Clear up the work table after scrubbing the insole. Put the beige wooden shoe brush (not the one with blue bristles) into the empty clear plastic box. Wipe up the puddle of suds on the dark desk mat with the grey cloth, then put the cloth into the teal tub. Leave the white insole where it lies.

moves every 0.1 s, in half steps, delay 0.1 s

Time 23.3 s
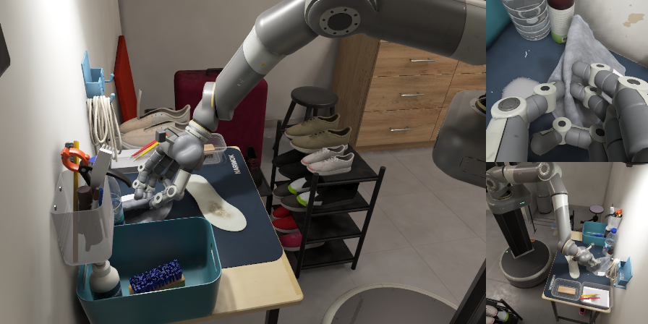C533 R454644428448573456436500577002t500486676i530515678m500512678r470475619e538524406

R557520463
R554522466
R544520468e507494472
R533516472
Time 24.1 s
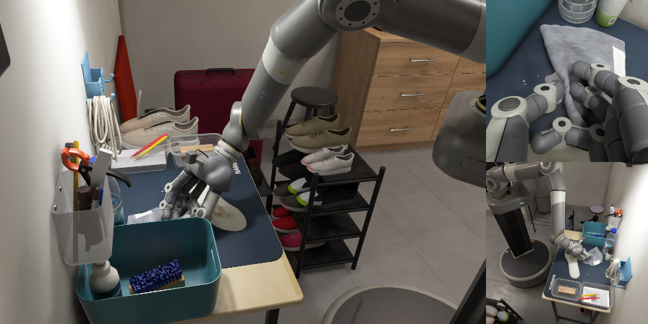C533 R472649416447573456436500577002t500486676i530515678m500512678r470475619e540519398

R483506470
R467506480
R464506505
R470506526t500504499
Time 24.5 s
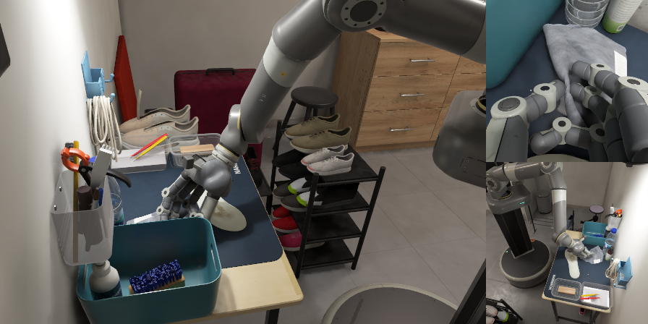C533 R470649412447573456436500577001t500486676i530515678m500511677r470475619e541519395

R490506540t500506498
R513506542t500510497e493510519
R534506536t500514495
R544506519t500511496
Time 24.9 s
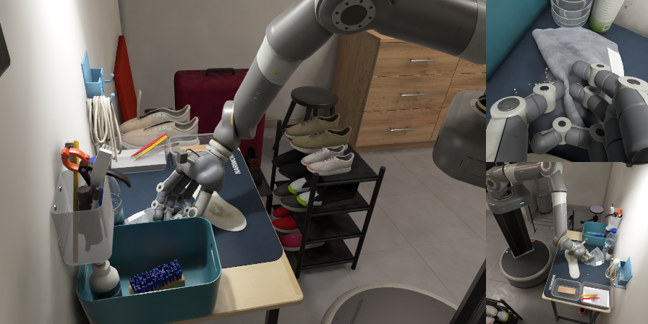C533 R467649418448573456436500577001t500486676i530515678m500510677r470475619e540521399

R543506498t500505498
R537506478501500498500t500502499
R521506461
R500506453
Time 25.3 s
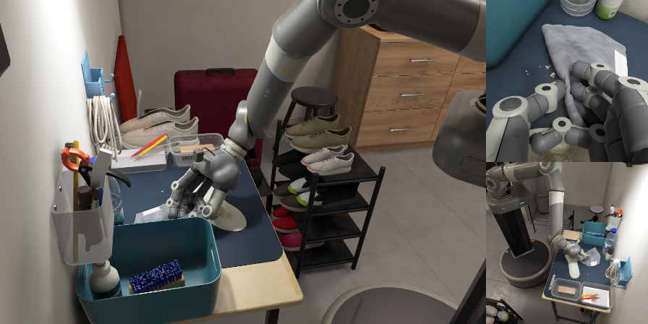C533 R476649418447573457436499577002t500487676i530515678m500513678r470475619e541518399

R480506459t500504498
R464506468t500506497
R457506484t500508496
R453506500t500510495
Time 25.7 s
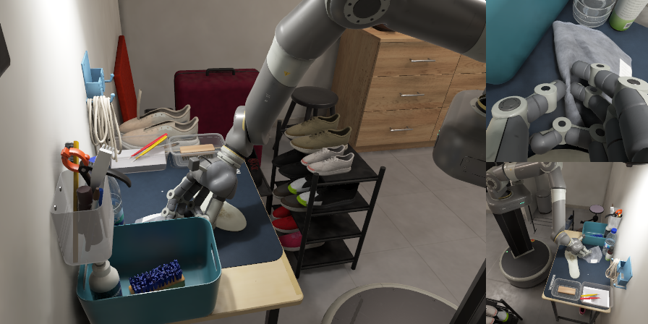C533 R473650410448573456436500577001t500487676i530515678m500512677r470475619e542518394

R459506520t500512494
R471506537t500514493e491520518
R491504547t500516493e492514521
R512504545t500517493e493506523
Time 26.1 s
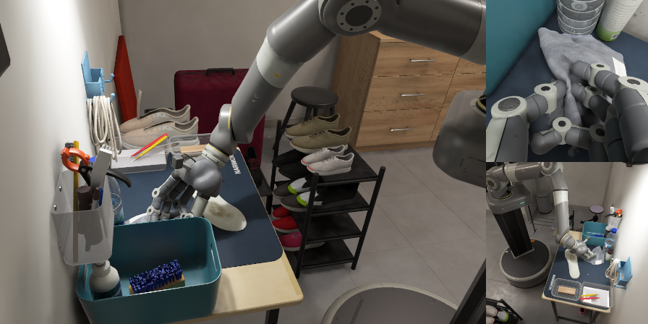C533 R465650413448573456436501577001t500487675i530515678m500512677r470475619e540521397

R525504541t500518493
R536504531t500518493
R544504514
R546504497t500512495
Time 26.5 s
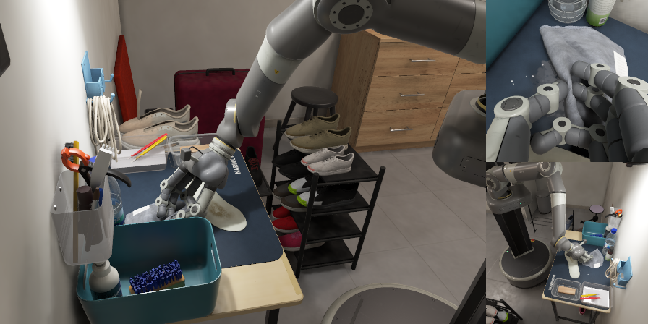C533 R469650420447573456436500577001t500491675i530515678m500515678r470475619e539521401

R536506480t500502498
R522506464t500499499
R504506455t500498499
R487506456
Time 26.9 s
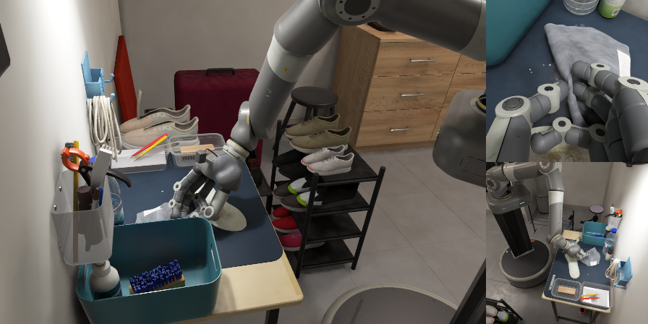C533 R477650417447573457436499577001t500490675i530515678m500515679r470475619e541517399

R471506468t500500499
R460504481e499514488
R462498500t500503499e497514496
R467488513t500506499
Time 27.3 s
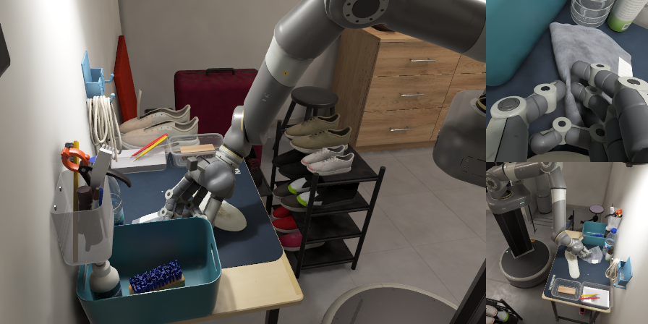C533 R472650410448573456436500577001t500487675i530515678m500512678r470475619e541518395

R479464512t500505499
R493438506t500503500
R504418502
R508408502t500502499
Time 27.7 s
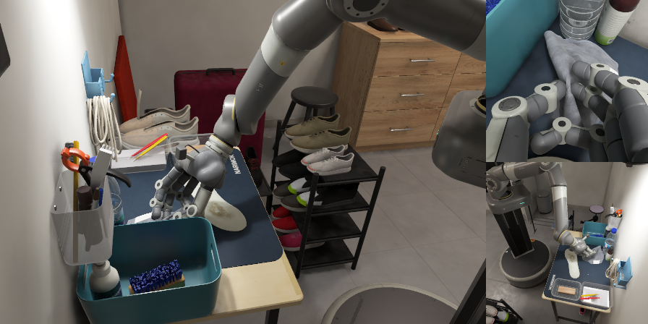C533 R467642412448573456436500577001t500487676i530515678m500512678r470475619e543514395

R508400502e538424489
R510398498e544426487
R512402484500504500500e553424481
R516410466501510498500e564424468
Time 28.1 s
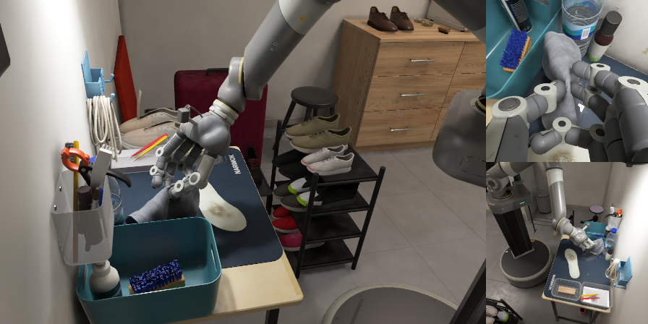C533 R469620412447573457436500577002t500487676i530515678m500512678r470475619e551497394

R519430436501518498500e571434448
R522454413501524498500e576448432
R521476399501528498500e574466424
R519490399501528498500e570478423
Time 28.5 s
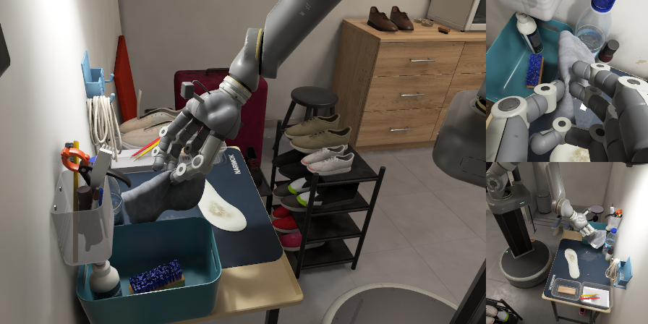C533 R473605400443574464447500585002t500487676i530515678m500512678r470475619e567482383

R518498402502528496500
R516500410502526496500
R514500425501520498500
R511500443500516500500
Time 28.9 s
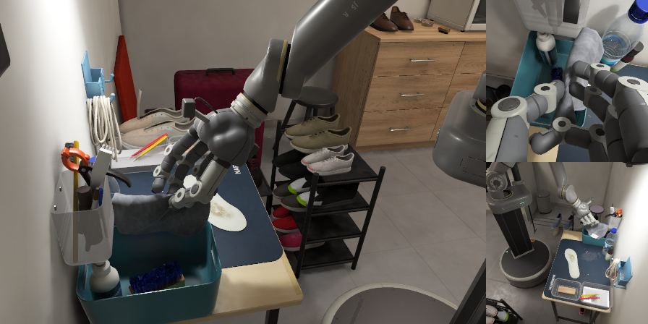C533 R477603378438575477466500594002t500487676i530515678m500512678r470475619e581478368

R507498468
R502498490502502501500
hold
hold
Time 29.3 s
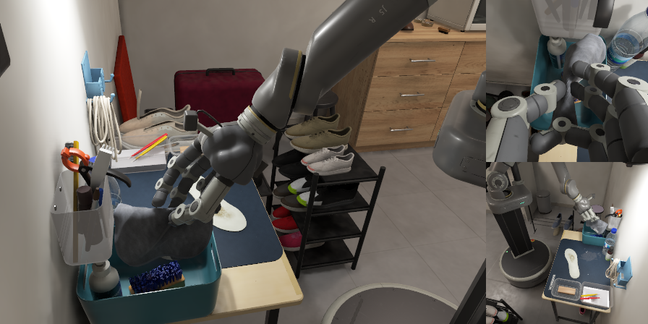C533 R479603370437576482473500596002t500487676i530515678m500512678r470475619e586478363

hold
R500500500
hold
hold
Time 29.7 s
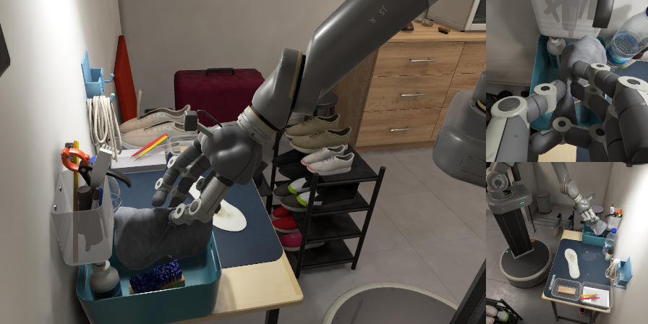C533 R479603371437576482473500596002t500487676i530515678m500512678r470475619e586478362

hold
hold
hold
hold
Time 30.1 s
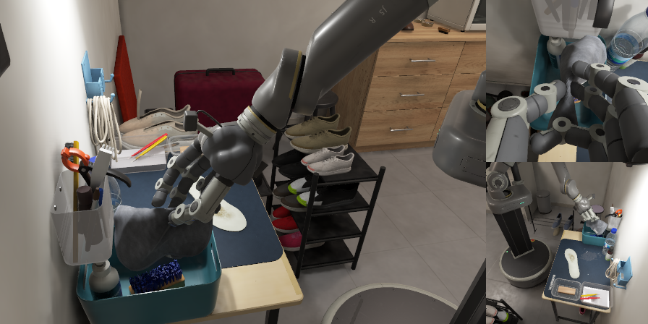C533 R479603370437576482473500596002t500487676i530515678m500512678r470475619e586478362

hold
hold
hold
hold
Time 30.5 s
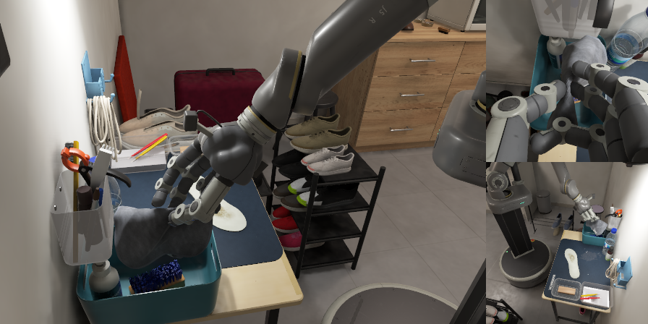C533 R479603370437576482473500596002t500487676i530515678m500512678r470475619e586478362

hold
hold
hold
hold
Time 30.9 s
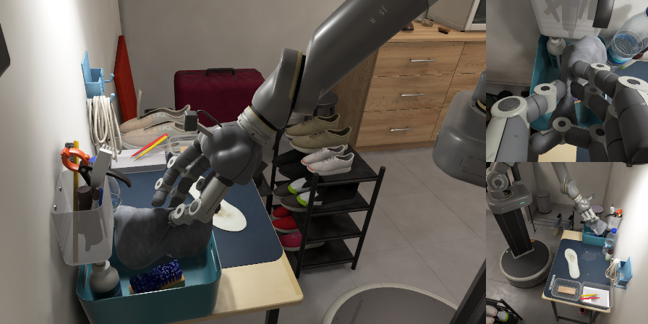C533 R479603370437576482473500596002t500487676i530515678m500512678r470475619e586478362

hold
hold
hold
hold
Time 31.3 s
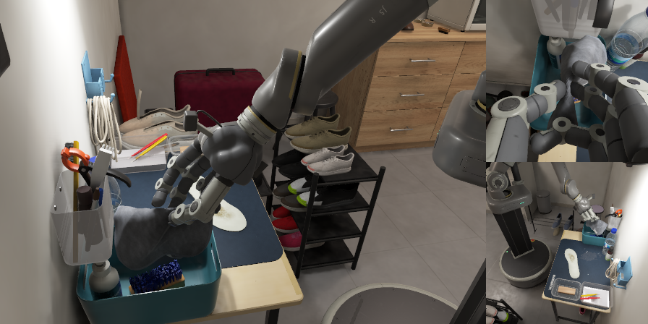C533 R479603370437576482473500596002t500487676i530515678m500512678r470475619e586478362

R496500531500492500500
R491500565499482502500
R488500590497476501500
R490502599497472501500
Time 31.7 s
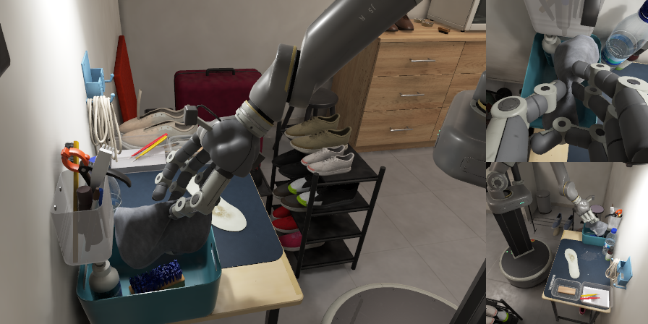C533 R478603377438575478467499594002t500487676i530515678m500512678r470475619e582478366

R489502603497468501500
R488502605498468504500
R489512603498470504500
R490526591497474501500
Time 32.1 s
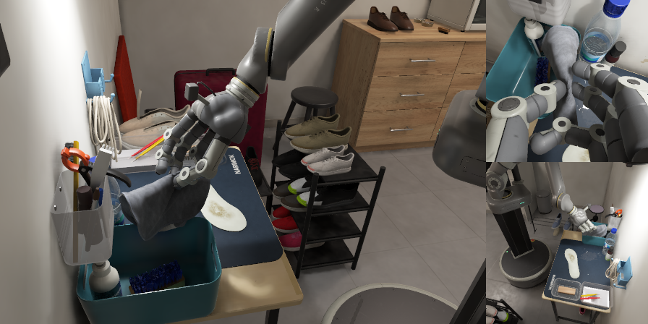C533 R475604399443574464446500584002t500487676i530515678m500512678r470475619e568480382

R494560555498484499500
R499590517e445568514
R500602500e451574497
R499602497e454574498
